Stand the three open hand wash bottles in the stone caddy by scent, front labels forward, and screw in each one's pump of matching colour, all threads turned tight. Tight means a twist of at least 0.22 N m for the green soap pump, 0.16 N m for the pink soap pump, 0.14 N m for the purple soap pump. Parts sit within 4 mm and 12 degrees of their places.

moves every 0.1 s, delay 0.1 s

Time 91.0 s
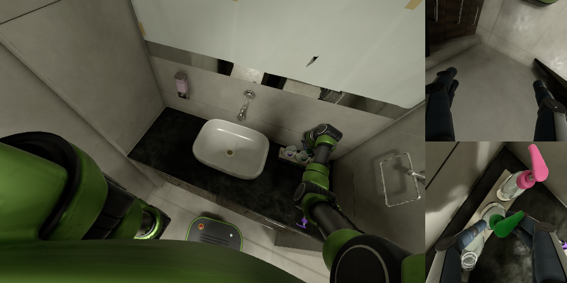C558 R641703358528595489538479410035t500474645i512526647m488527647e585639276 L361709294483598511495510401126t500575645i512426647m488426646e445657260

R500499497500431500500
R501499497500431500500
R501499497500432501500
R502499497500435501500
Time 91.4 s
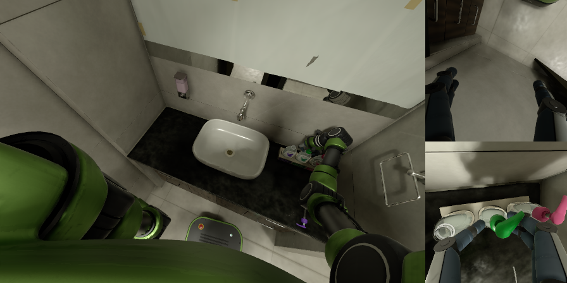C558 R641704358527595513592479467037t500472645i512527647m488527647e590637276 L361709294483598511495510401126t500575645i512426647m488426646e444657260

R501499497500439501500t500503500i500497500m500497500
R501498498500445501500m500497499
R501498498500453501500m500497500
R500498498500469500500t500502500i500498500m500497500
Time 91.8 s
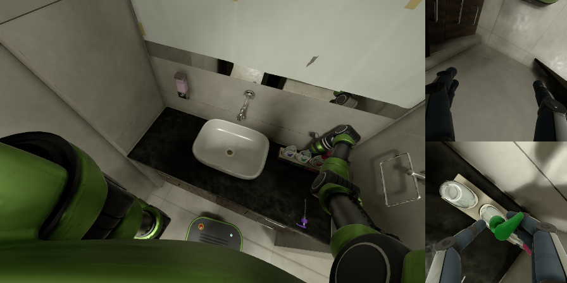C558 R641704357510596528590479539034t500474645i512525647m488525647e598628283 L361708294483598511495510401126t500575645i512426647m488426646e444656260

R499498498500484500500t500500501i500499500m500499500
hold
Rt500499500m500501500
hold
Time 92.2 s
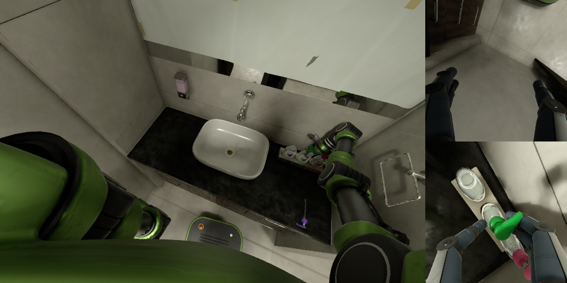C558 R641703357501596530576480562031t500475646i512524647m488523647e601622287 L361708294483598511495510401126t500575645i512426647m488426646e444656260

hold
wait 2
R499499500
hold
hold
